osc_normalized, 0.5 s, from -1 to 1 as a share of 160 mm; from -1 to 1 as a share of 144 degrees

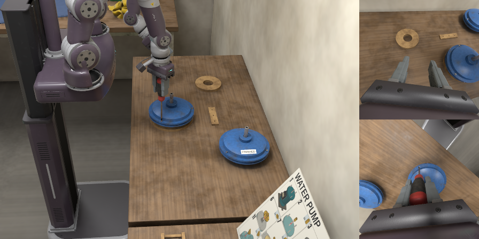R 322 -76 195, 0 0 -100, -70 71 0, 31. L 368 250 170, 68 -25 -69, -34 -94 0, 48. Base. Camera 261 -1403 1080, 8 79 -61, 100 -9 2

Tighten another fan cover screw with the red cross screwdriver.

[-0.003, 0.026, -0.004, -0.002, 0.000, -0.412, 0.97, -0.002, 0.001, 0.001, 0.000, 0.000, 0.000, -0.03, 0.000, 0.000, 0.000]
